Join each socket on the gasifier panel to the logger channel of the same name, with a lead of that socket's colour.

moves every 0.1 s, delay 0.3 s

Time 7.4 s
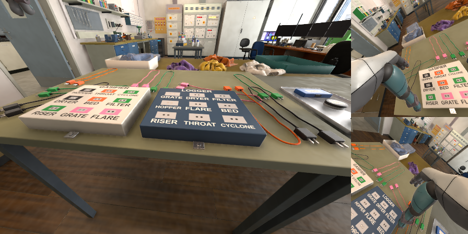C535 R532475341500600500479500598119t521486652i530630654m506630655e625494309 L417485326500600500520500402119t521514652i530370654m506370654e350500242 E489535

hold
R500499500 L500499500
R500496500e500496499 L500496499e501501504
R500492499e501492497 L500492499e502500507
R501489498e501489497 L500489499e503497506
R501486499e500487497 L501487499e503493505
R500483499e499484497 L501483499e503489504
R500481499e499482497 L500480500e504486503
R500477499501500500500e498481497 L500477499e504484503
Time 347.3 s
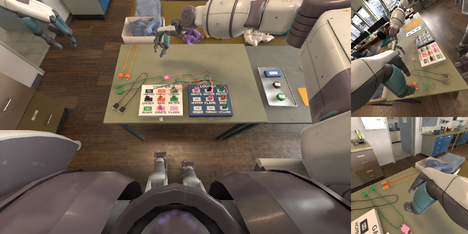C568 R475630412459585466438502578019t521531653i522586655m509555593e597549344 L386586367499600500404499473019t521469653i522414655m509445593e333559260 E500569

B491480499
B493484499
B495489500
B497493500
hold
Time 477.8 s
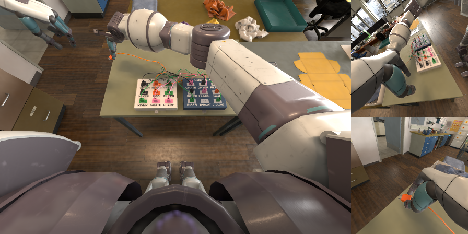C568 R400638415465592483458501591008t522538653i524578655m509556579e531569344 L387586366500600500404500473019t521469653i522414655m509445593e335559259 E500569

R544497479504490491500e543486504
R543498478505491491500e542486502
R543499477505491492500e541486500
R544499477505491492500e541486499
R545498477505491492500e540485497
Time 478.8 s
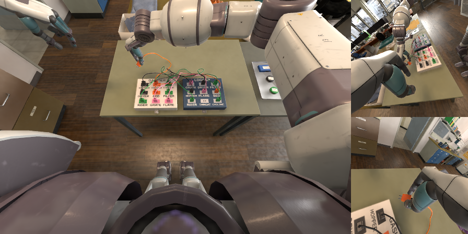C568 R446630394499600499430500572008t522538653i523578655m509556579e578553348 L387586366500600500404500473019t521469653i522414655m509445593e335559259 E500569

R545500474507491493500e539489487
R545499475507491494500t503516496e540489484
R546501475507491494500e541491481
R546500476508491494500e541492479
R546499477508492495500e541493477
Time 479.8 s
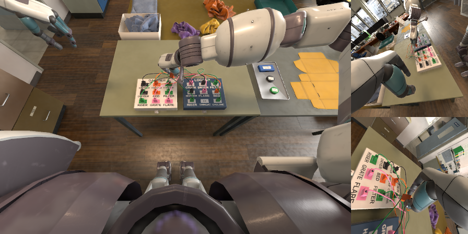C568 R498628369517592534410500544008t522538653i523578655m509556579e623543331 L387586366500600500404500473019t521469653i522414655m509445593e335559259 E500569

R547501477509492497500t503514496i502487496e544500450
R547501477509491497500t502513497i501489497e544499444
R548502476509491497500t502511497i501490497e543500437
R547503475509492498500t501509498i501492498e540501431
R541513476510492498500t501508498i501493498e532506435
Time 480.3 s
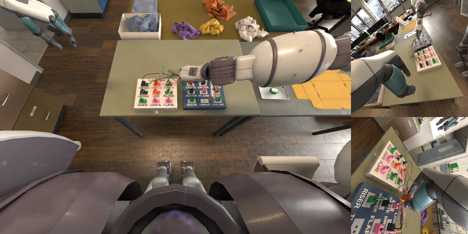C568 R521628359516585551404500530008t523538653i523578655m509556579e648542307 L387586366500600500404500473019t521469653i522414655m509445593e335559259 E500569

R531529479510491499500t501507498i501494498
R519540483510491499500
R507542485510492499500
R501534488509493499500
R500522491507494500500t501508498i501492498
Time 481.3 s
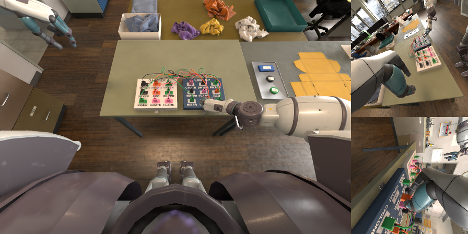C568 R549649340500561579400500500009t523538653i523579654m509556579e668556266 L387586366500600500404500473019t521469653i522414655m509445593e335559259 E500569

hold
hold
R499503503502500499500
R498505506504499498500
R499504505
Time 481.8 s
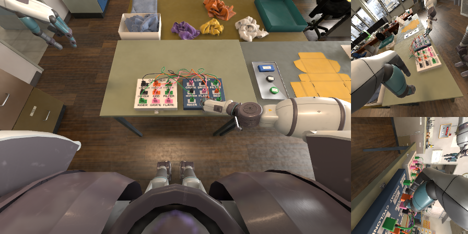C568 R549649340499560580400500498009t523538654i523579655m509556579e668556267 L387586366499600500404499473019t521469653i522414655m509445593e335559259 E500569

R500501502502500499500
R500500501
R500500500500500500500
R500500500
hold
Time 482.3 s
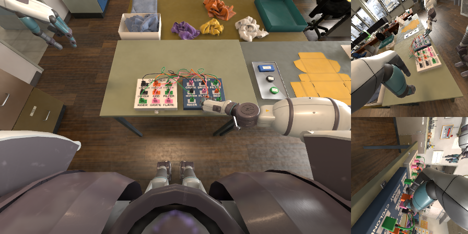C568 R548651342499557582400502498009t523538654i523579655m509556579e667558268 L387586366499600500404499473019t521469653i522414655m509445593e335559259 E500569

hold
Rt500508498i501492498
R501501499500499501500
R501502499
R500503499500499501500i501491498
R500504500
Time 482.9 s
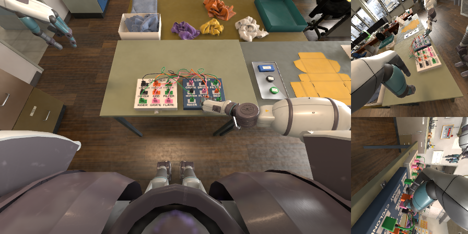C568 R548651342500557582400503498009t523538654i523579655m509556579e667558268 L387586366499600500404499473019t521469653i522414655m509445593e335559259 E500569

R500504500e499499504
R500503500e499498505
Re499500502
hold
Rt501510497i502490497
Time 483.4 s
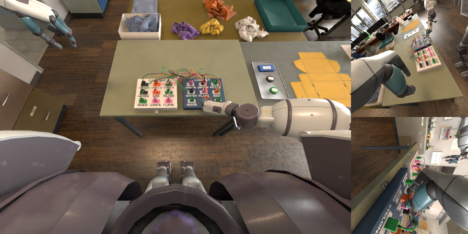C568 R548653342498557582400501496009t523538654i523578655m509556579e667558268 L386586366499600500404499473019t521469653i522414655m509445593e335559259 E500569

Rt501508498i501491498
hold
hold
Rt501509498i502489497
R500501500t501511497i502487496
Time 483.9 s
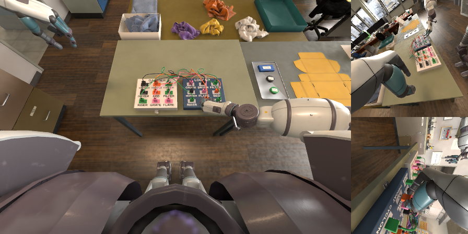C568 R548653342498557582400501496008t523538653i523579655m509556579e667558269 L387586366499600500404499473019t521469653i522414655m509445593e335559259 E500569

R500502501t500507498i501491497
R500503501499501501500t500508498
R501504501t501510497i501489497
R501505501500501501500t502512497i502487497
R501506501500501502500t502514496i502485496
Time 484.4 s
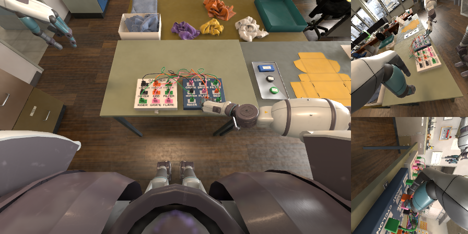C568 R548653342498557582400501496009t522538653i523578655m509556579e667558269 L387586366499600500404499473019t521469653i522414655m509445593e335559259 E500569

R501507501500501502500t503515496i503483495
R502506502t503517495i503482494
R501507501500501501500
R501506502
R502506502
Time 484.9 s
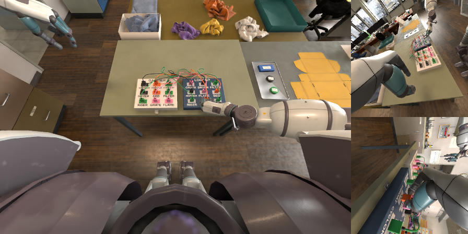C568 R548655342497557582400498498008t522539653i523579655m509556579e667560269 L387586366500600500404500473019t521469653i522414655m509445593e335559259 E500569

hold
hold
hold
hold
R501502501t503512497i502486496
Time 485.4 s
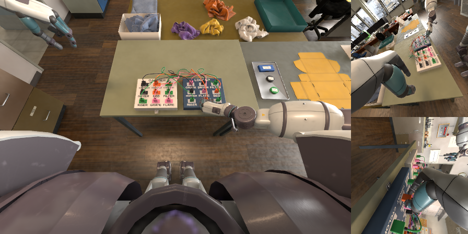C568 R549656342498557582400497499007t521539653i523579655m509556579e667561268 L387586366500600500404499473019t521469653i522414655m509445593e335559259 E500569

R500501501t501504499i501495499
R500500501t500499500i500501500
R500498500
R500491501i500501500
R501481503t500499500
R502467505t500497500i500502500
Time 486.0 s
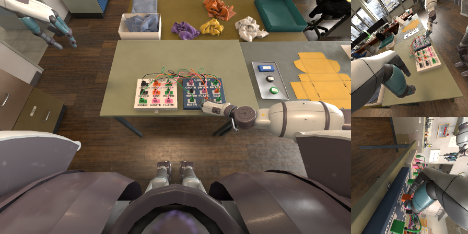C568 R549656342498557582400497499009t521538653i523580655m509556579e667561268 L387586366499600500404499473019t521469653i522414655m509445593e335559259 E500569

R504456507t500494500i499505500m500499504
R507451510t500494500m500499508
R510450513m500498509
R512451515m500500506
R514453516m500500506
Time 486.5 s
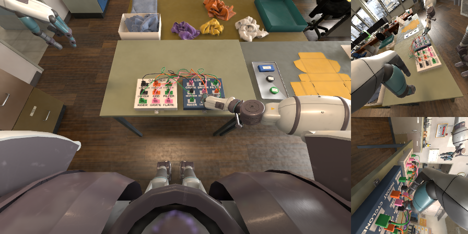C568 R550642344498557582400497499014t522534653i523583655m509555580e669554264 L386586366499600500404499473019t521469653i522414655m509445593e335559259 E500569

R514456515m500500503
R513458513m500500503
R513462510m500501502
R513467509
R509478502
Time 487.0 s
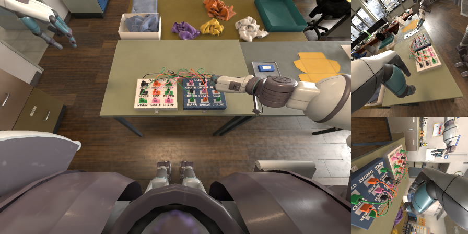C568 R556616352497557582400497499019t521531653i522586655m509554591e673541253 L387586366500600500404500473019t521469653i522414655m509445593e335559259 E500569

R503494494
R500503491
R500504494
R500501497
hold
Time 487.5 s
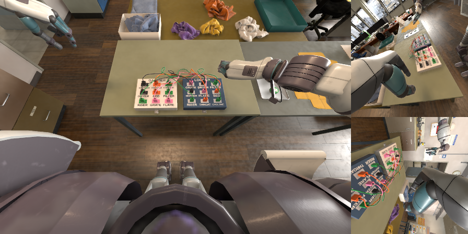C568 R561601354497557582400496499019t521531653i522586655m509554593e674538244 L386586366500600500404500473019t521469653i522414655m509445593e335559259 E500569

hold
hold
hold
hold
hold
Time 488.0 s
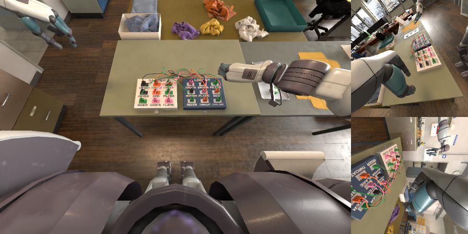C568 R561602352497557582400497499019t521531653i522586655m509554593e675539243 L387586366499600500404499473019t521469653i522414655m509445593e335559259 E500569

hold
hold
hold
hold
hold
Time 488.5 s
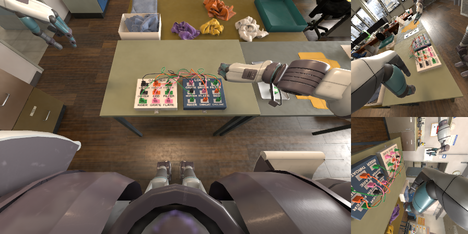C568 R561602352497557582400497499019t521531653i522586655m509554593e675539243 L387586366499600500404499473019t521469653i522414655m509445593e335559259 E500569

done
